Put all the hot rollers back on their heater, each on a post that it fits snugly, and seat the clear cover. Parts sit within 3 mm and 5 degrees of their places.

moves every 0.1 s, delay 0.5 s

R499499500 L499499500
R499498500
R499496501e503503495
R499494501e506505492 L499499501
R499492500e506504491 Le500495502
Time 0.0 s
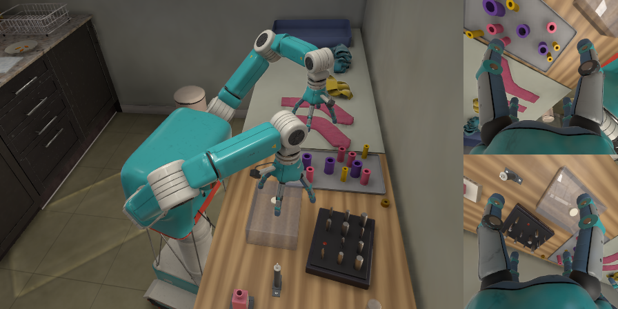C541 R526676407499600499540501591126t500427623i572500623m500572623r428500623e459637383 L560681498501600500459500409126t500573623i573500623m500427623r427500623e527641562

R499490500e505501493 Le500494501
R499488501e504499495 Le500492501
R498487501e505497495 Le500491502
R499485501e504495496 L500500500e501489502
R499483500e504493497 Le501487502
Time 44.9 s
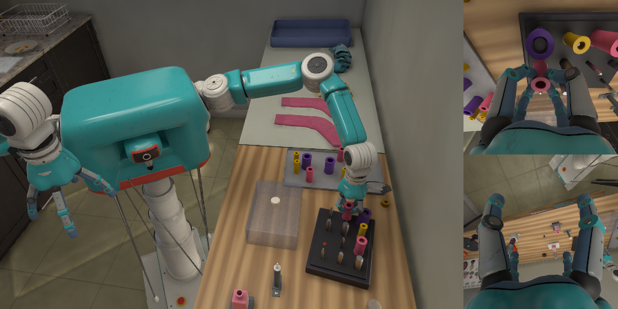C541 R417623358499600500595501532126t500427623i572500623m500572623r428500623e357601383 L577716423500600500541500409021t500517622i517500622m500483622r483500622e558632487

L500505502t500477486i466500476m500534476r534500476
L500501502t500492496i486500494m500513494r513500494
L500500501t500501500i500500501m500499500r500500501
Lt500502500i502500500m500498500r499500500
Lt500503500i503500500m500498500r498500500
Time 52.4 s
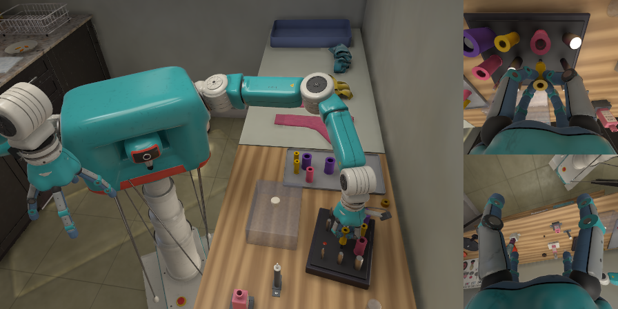C541 R417623358499600500595501532126t500427623i572500623m500572623r428500623e357601383 L567713398500600500542500409013t500513621i514500621m500486622r487500621e555637467

hold
hold
L500505501t500478485i469500476m500533475r531500476
L500501501t500492496i488500494m500513494r512500494
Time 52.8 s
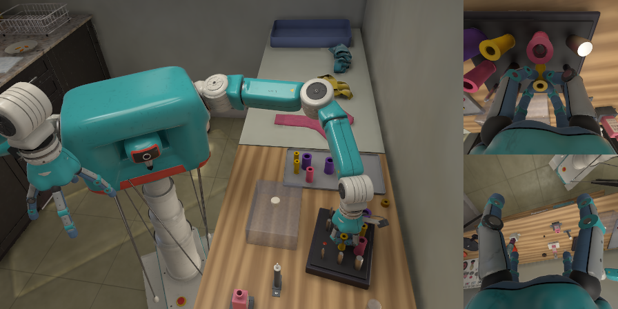C541 R416622359499600500595501532126t500427623i572500623m500572623r428500623e357601383 L567720398500600500542500409013t500513621i514500621m500486622r487500621e554641465

L501500501t500501500i501500500m500499500r499500500
Lt500502500i502500500m500498500r498500500
Lt500503500i502500500m500497500r498500500
L500500501t500504500i503500500m500497500r497500500
L500492501t500508501i507500501m500493501r492500501
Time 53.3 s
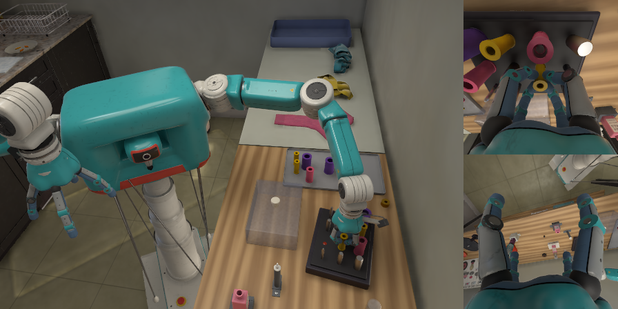C541 R416623359499600500595501532126t500427623i572500623m500572623r428500623e357601383 L567720398500600500542500409013t500513621i514500621m500486622r487500621e555641465

L500482502i507500501r491500501
L500472504i506500501r494500501
L501468510t500505501i505500501m500495500r495500501e502483513
L505474523i504500501m500496500e504481523
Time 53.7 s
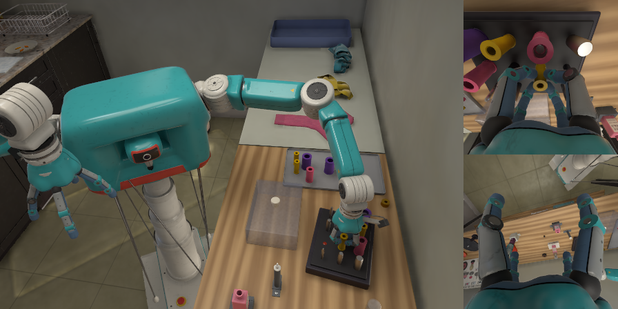C541 R417623358499600500595501532126t500427623i572500623m500572623r428500623e357601383 L568720398500600500542500409019t500516621i516500621m500483622r484500622e555641465

L508486537r497500500
L510496547t500502500i502500500r498500500
L511503551m500499500
L511505551i501500500
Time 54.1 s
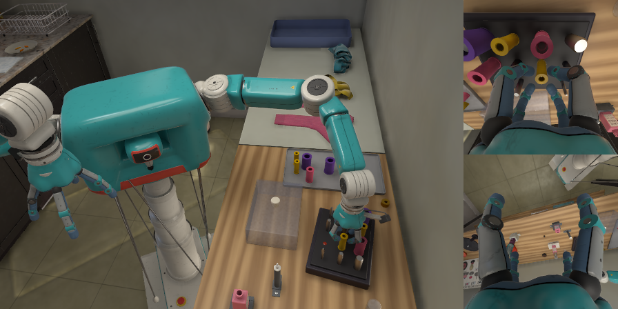C541 R417623358499600500595501532126t500427623i572500623m500572623r428500623e357601383 L568714399500600501542501409033t500523622i523500622m500477623r476500623e555638467

L511506551
L511506551
L511506552
L511505552
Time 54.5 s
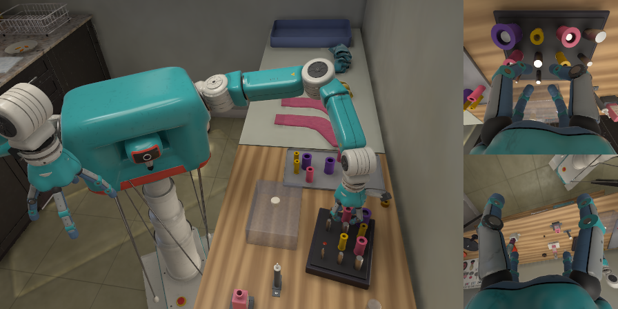C541 R417623358499600500595501532126t500427623i572500623m500572623r428500623e357601383 L571707413500600500542500409040t500527623i526500623m500473623r473500623e557631481

L511505551
L511506551
L511506551
L511505551
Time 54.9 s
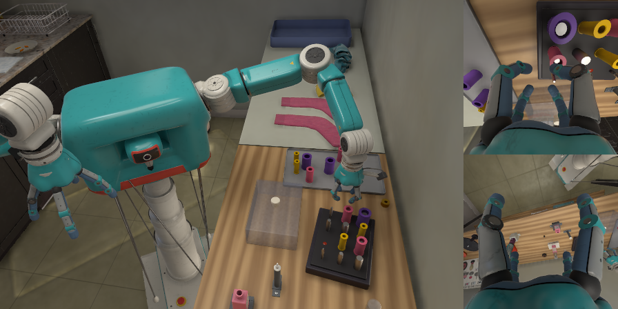C541 R417623358499600500595501532126t500427623i572500623m500572623r428500623e357601383 L576710435500600500542500409041t500527623i527500623m500473623r473500623e557629500

L511505551
L511506551
L511506551e488495520
L512506551e489498519
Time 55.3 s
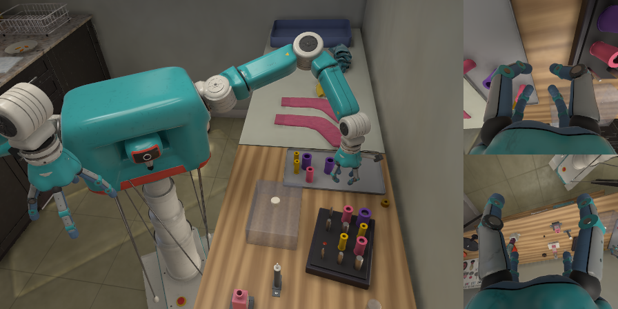C541 R417623358499600500595501532126t500427623i572500623m500572623r428500623e357601383 L581713457500600500541500409041t500528623i527500623m500473623r473500623e553626515

L511505549499500500500
L510506545
L508507537
L505507523
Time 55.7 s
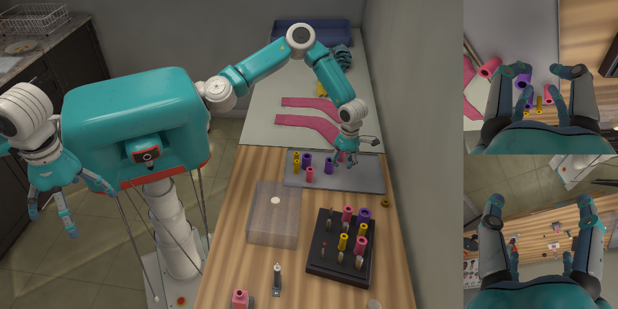C541 R417623358499600500595501532126t500427623i572500623m500572623r428500623e357601383 L586716479500600500541500409041t500528623i527500623m500473623r473500623e548622525

L502507510
L501505503
L500502502
hold
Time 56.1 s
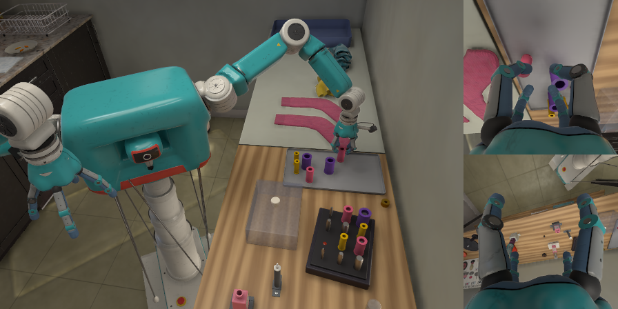C541 R417623358499600500595501532126t500427623i572500623m500572623r428500623e357601383 L591719500500600500542500409041t500528623i527500623m500473623r473500623e543621532

L499500501
hold
L500499500
hold
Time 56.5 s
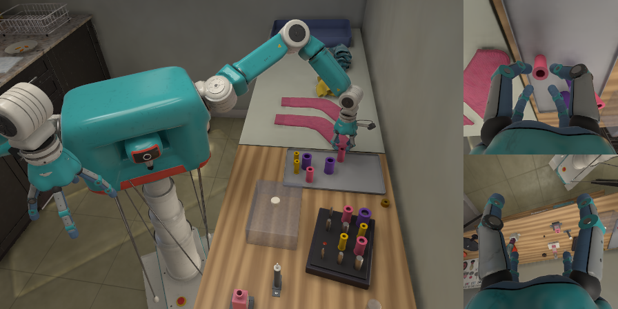C541 R417623358499600500595501532126t500427623i572500623m500572623r428500623e357601383 L593722506500600500541500409041t500528623i527500623m500473623r473500623e544621532

hold
L500499499
hold
hold
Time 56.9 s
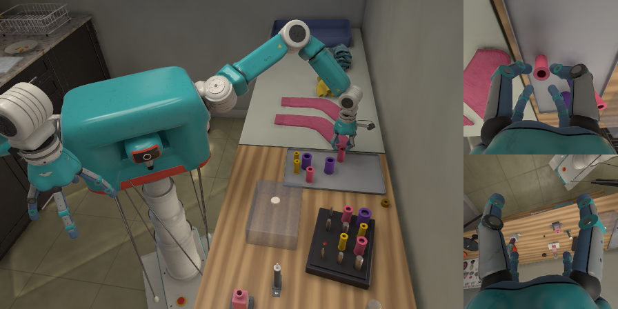C541 R417623358499600500595501532126t500427623i572500623m500572623r428500623e357601383 L593723506500600500541500409041t500528623i527500623m500473623r473500623e544621532

hold
L500505500
L500511500t500496500i496500500m500504500r504500500
L500514500t500488500i488500500m500512500r512500500
L500513501i489500500
L500507501t500492497i487500495m500513495r513500495
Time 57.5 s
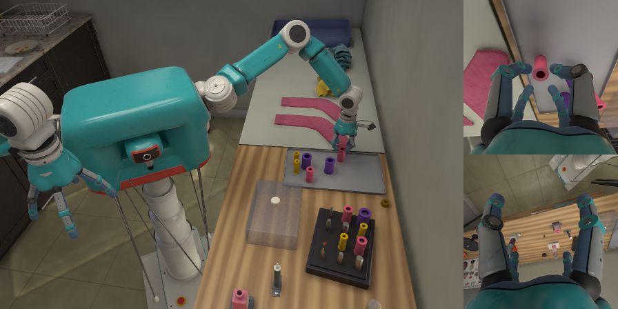C541 R417623358499600500595501532126t500427623i572500623m500572623r428500623e357601383 L593723506500600500541500409041t500528623i527500623m500473623r473500623e544621532

Lt500482489i472500483m500528482r528500483
Lt500472479i461500467m500540466r539500467
L500498500t500470478i460500465m500540465r540500465
L499490500m500540465
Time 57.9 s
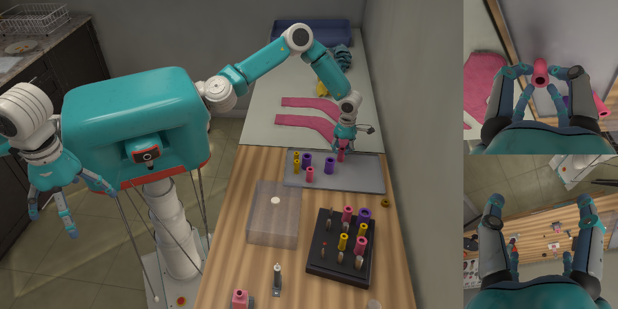C541 R417623358499600500595501532126t500427623i572500623m500572623r428500623e357601383 L593728506500600500541500409029t500521623i522500623m500478624r478500623e546623529

L499481498
L497468491
L495459481e486492516
L492460469
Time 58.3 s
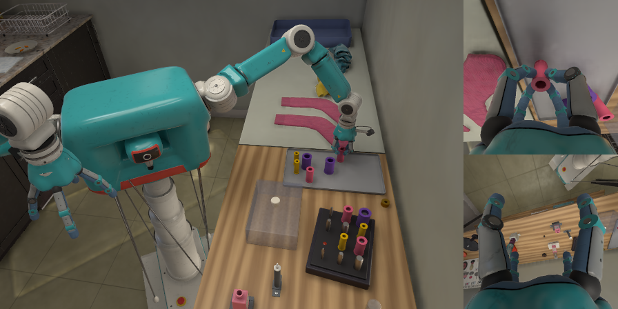C541 R417623358499600500595501532126t500427623i572500623m500572623r428500623e357601383 L593729506500600500541500409021t500517621i517500622m500482622r482500622e547623528

L490467459
L488474452
L487480448
L487485447
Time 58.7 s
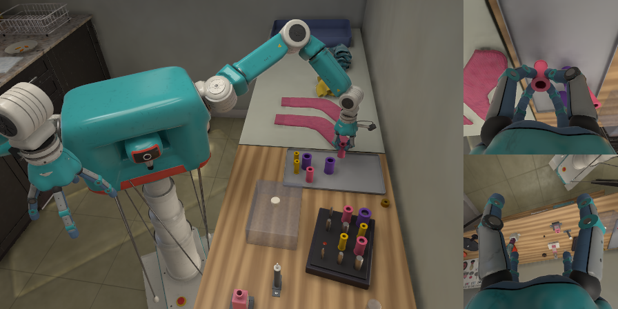C541 R417623358499600500595501532126t500427623i572500623m500572623r428500623e357601383 L592719503500600500541500409021t500517621i517500622m500482622r483500622e544621531

L487488447
L487491447
L486493446
L486494446
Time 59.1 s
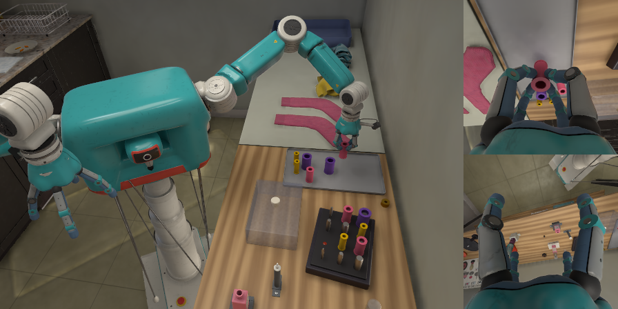C541 R417623358499600500595501532126t500427623i572500623m500572623r428500623e357601383 L588706485500600500542500409021t500517621i517500622m500482622r483500622e542619533

L487494446
L487495446
L486496446e511508456
L486496446e508507454
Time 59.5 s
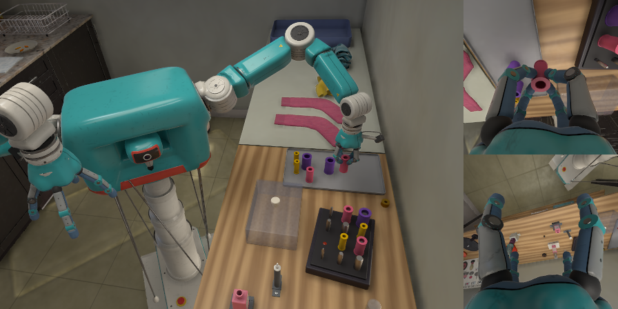C541 R417623358499600500595501532126t500427623i572500623m500572623r428500623e357601383 L582702461500600500542500409021t500517621i517500622m500482622r483500622e548622523

L487495447
L487497449
L487497449
L487498449
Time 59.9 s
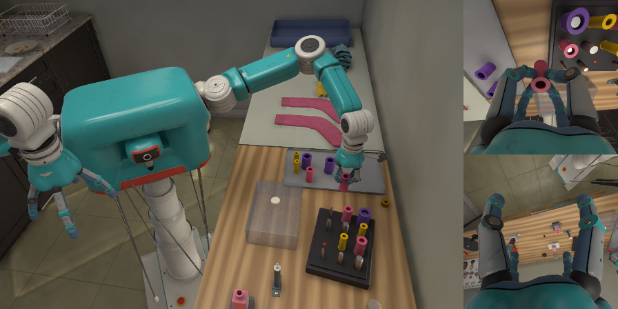C541 R417623358499600500595501532126t500427623i572500623m500572623r428500623e357601383 L576700438500600500542500409021t500517621i517500622m500482622r483500622e555627508

L488499450500500499500
L488502452
L489504457
L492505471
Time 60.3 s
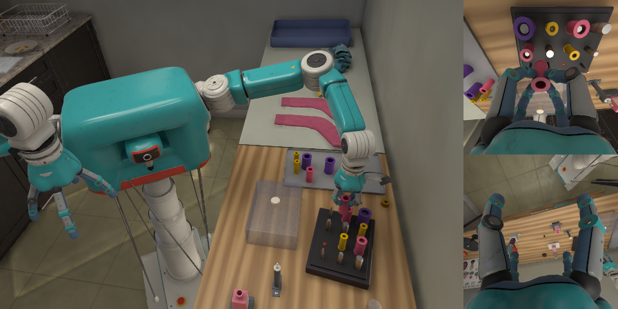C541 R417623358499600500595501532126t500427623i572500623m500572623r428500623e357601383 L570699415500600500542500409021t500517621i517500622m500482622r483500622e558630488

L496506485
L498505495
L499503498
hold
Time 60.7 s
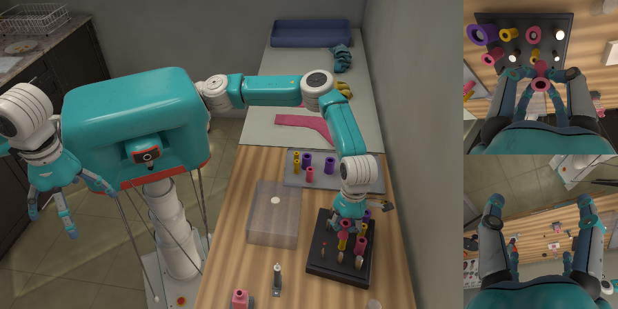C541 R417623358499600500595501532126t500427623i572500623m500572623r428500623e357601383 L564700393500600500542500409021t500517621i517500622m500482622r483500622e554635467

L500499500
hold
hold
hold
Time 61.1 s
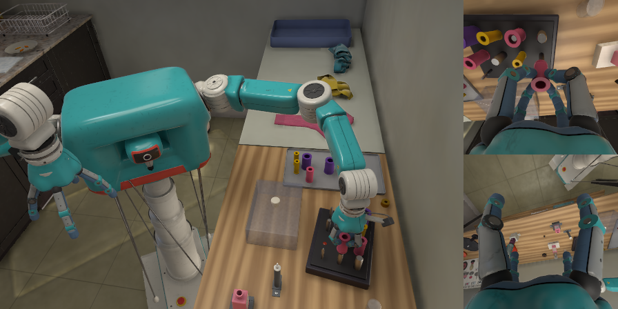C541 R417623358499600500595501532126t500427623i572500623m500572623r428500623e357601383 L563702386500600500542500409021t500517621i517500622m500482622r483500622e551638458

hold
hold
L499498502
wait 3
L500504501
L500509501500500499500
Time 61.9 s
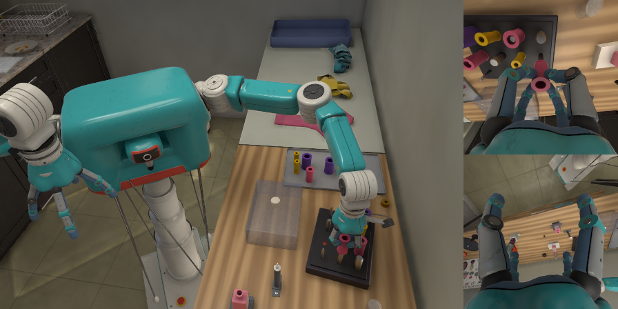C541 R417623358499600500595501532126t500427623i572500623m500572623r428500623e357601383 L563703386500600500542500409021t500517621i517500622m500482622r483500622e551638457

L500512501
L500513501500500499500
L500516501
L500520501
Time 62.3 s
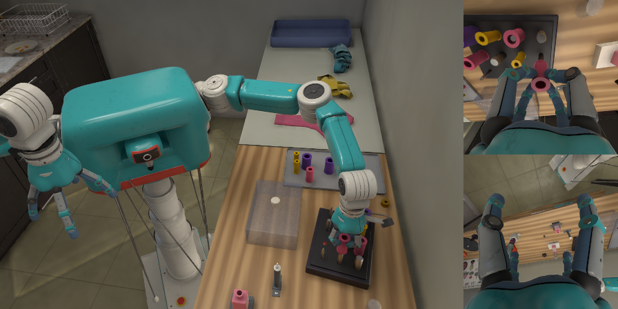C541 R417623358499600500595501532126t500427623i572500623m500572623r428500623e357601383 L563703386500600500542500409021t500517621i517500622m500482622r483500622e551638458

L500526501
L500528501
L500524501
L500519502
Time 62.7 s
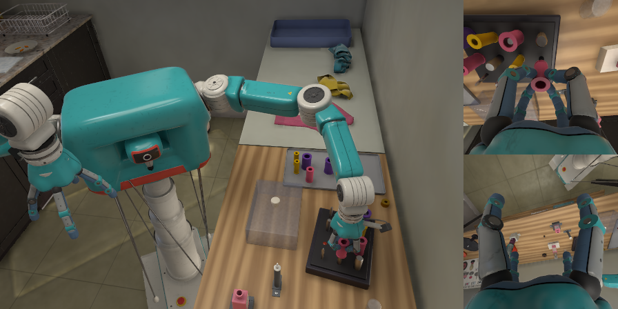C541 R417623358499600500595501532126t500427623i572500623m500572623r428500623e357601383 L563709386502600500542499409021t500517621i517500622m500482622r483500622e551640457

L500511502
hold
hold
hold
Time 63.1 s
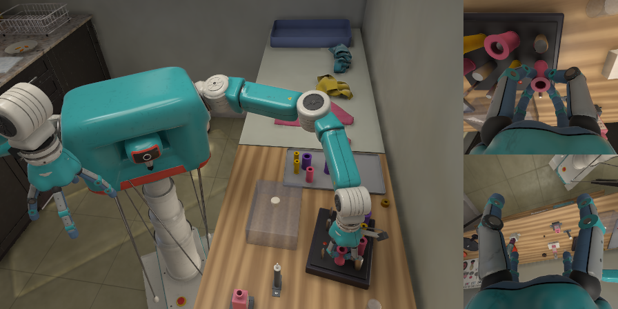C541 R417623358499600500595501532126t500427623i572500623m500572623r428500623e357601383 L563718386502600500542499409021t500517621i517500622m500482622r483500622e550645456

L500505502t500477486i467500476m500533476r532500477
L500500502t500492496i487500494m500513494r513500494
L500500501t500501500i501500500m500499500r500500501
Lt500502500i502500500m500498500r499500500
Lt500503500i503500500m500498500r498500500
